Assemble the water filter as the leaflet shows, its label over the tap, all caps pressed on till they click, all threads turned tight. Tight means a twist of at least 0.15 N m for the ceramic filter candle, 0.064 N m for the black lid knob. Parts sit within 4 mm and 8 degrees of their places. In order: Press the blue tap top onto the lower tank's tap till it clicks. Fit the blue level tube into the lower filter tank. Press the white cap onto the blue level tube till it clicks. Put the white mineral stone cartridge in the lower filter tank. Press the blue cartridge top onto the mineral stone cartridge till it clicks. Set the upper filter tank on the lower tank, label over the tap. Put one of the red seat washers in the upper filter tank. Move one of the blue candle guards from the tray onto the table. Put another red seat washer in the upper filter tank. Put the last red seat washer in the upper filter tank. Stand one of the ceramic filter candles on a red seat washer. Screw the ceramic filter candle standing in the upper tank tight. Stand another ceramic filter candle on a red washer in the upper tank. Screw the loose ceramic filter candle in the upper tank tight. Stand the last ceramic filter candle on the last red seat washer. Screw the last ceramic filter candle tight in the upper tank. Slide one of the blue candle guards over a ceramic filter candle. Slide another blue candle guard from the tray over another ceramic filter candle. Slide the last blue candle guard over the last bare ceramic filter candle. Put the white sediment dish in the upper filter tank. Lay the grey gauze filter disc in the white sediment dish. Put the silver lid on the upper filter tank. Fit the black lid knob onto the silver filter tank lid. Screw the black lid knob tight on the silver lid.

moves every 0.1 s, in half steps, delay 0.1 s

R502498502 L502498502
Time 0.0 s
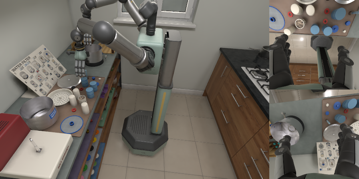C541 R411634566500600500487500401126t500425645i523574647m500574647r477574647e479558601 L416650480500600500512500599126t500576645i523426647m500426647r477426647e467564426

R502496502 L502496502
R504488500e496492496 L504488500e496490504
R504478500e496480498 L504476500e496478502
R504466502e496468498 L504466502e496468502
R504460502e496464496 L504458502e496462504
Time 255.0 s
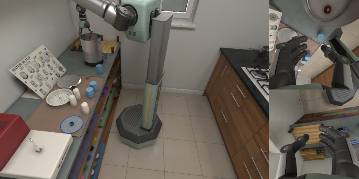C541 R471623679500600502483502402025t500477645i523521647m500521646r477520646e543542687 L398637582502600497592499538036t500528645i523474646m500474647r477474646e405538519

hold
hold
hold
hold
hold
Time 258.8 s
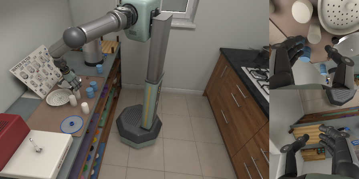C541 R471624682500600500482500402025t500477645i523521647m500521646r477520646e543542687 L391688477512598517416500555058t500539645i523463646m500464647r477464646e431573428

L502498502
hold
hold
hold
L502518496
L502536494
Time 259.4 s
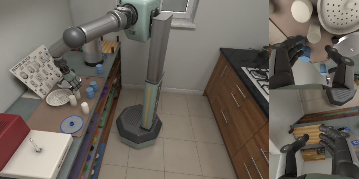C541 R471624682500600500482500402025t500477645i523521647m500521646r477520646e543542687 L391688477512598517416500555058t500539645i523463646m500464647r477464646e431573428

L502544494
L502542496
L502530498500500502500
L502516500
L504506498
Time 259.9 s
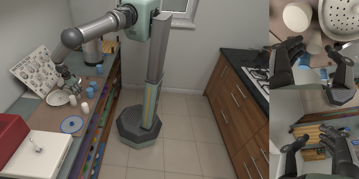C541 R471625682500600500482500402025t500477645i523521647m500521646r477520646e543542687 L391698476511598517416500555058t500539645i523463646m500464647r477464646e427576432

hold
L502498500
Lt500498500i500502500m500502500r500502500
Lt500495500i500505500m500505500r500505500
Lt500491500i500508500m500509500r500508500
Lt500489500i500511500m500511500r500511500
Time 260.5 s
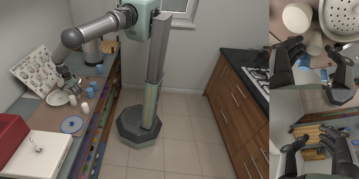C541 R471625682500600500482500402025t500477645i523521647m500521646r477520646e543542687 L391699476511598517416500555055t500537645i523465646m500465647r477465646e427576432

Lt500496500i500502500m500502500r500502500
Lt500486497i500507499m500507499r500507499
Lt500475491i500511497m500513496r500511497
Lt500468487i500516496m500519495r500516496
Lt500473488m500522493
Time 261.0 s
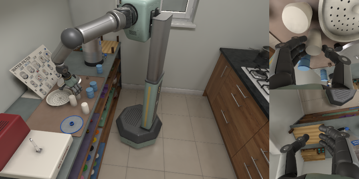C541 R471625682500600500482500402025t500477645i523521647m500521646r477520646e543542687 L391699476511598517416500555041t500527644i523476646m500469647r477476645e427576432

Lt500472488i500513497m500528492r500515496
Lt500473489i500511497r500514496
Lt500474490r500513496
Lt500475490i500510497m500526492r500512496
L502496500t500477491i500508497m500525493r500510497
L502486500t500477492i500508498m500524493
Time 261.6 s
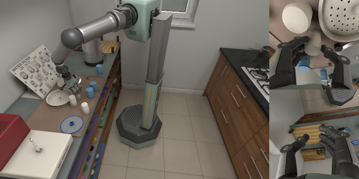C541 R471625682500600500482500402025t500477645i523521647m500521646r477520646e543542687 L391699476511598517416500555039t500525643i523479645m500469647r477479645e427576432

L500468502t500478492i500507498r500509497
L494438504498500502500
L483408511496500504500t500479493m500523494
L446380529486500509500
L415362547477500513500
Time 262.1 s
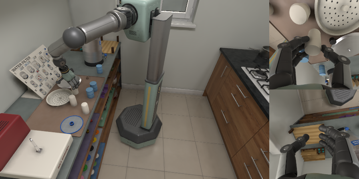C541 R471624682500600501482501402025t500477645i523521647m500521646r477520646e543542687 L387683478509599515416499554040t500526644i523479645m500469647r477479645e431573429

L419360547479500513500t500479493i500506498r500508498
L438364536484500509500m500522494r500507498
L469388518490500505500t500480493e477458523
L496416504i500505498m500521494e493456510
L504426500e497452510
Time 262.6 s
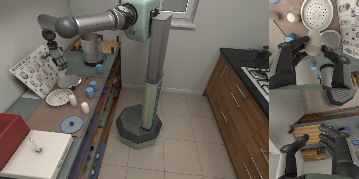C541 R471625682500600500482500402025t500477645i523521647m500521646r477520646e543542687 L370650486500600500416500555040t500526644i523480645m500469647r477479645e422564436

L504424506e497438514
L503414520e497426520
L502412536e494420530
L505424556e486432541
L506442576500502500500e477444551
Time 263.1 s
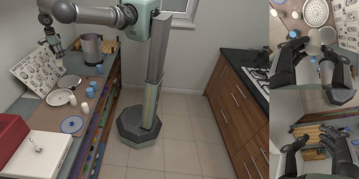C541 R471624682500600500482501402025t500477645i523521647m500521646r477520646e543542687 L371628492500600500416500555040t500526644i523480645m500469647r477479645e423548439

L509462596500504500500e468454564
L510478610e460458578
L511492620500504500500e457466589
L511498624e459472596
L511498626502502500500e462478602
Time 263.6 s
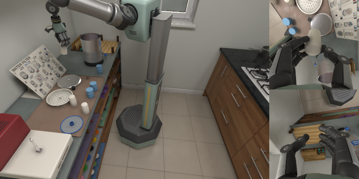C541 R471625682500600501482501402025t500477645i523521647m500521646r477520646e543542687 L373622521500600500418500557040t500526644i523480645m500469647r477479645e414535458

L509496626502504500500e468484604
L511496626e472488610
L511498626500504502500e478492615
L511496626e487496619
L511498626502502500500e495502618
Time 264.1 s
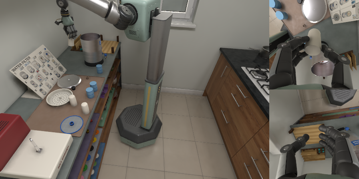C541 R471625682500600500482501402025t500477645i523521647m500521646r477520646e543542687 L376622556500600499420500560040t500526644i523480645m500469647r477479645e406530487

L511496628502504500500
L511496626
L511498626502504502500
L513498621502504500500
L521498617504504500500
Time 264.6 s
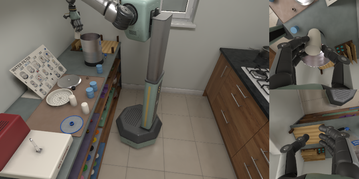C541 R472625682500600500482500402025t500477645i523521647m500521646r477520646e543542687 L379622592500600500422500563040t500526644i523480645m500469647r477479645e408532521

L538500610508504496500
L567506592516504491500
L589512579519502487500
L582518565517502487500
L566536560515502489500
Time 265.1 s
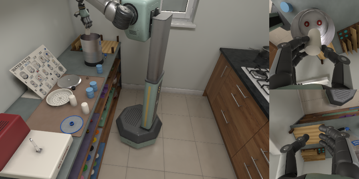C541 R472625682500600500482500402025t500477645i523521647m500521646r477520646e543542687 L395624621509599510424500565040t500526644i523480645m500469647r477479645e414539541

L537562546510502493500
L518584533
L503594514
L500588500
L502562492
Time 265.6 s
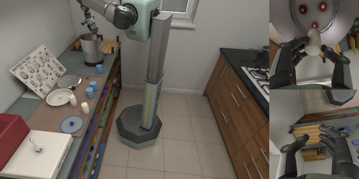C541 R472625683500600500482500402025t500477645i523521647m500521646r477520646e543542686 L402645631513598515425500566040t500526644i523480645m500469647r477479645e414552548

L502528492
L502510494
L502500496
hold
hold
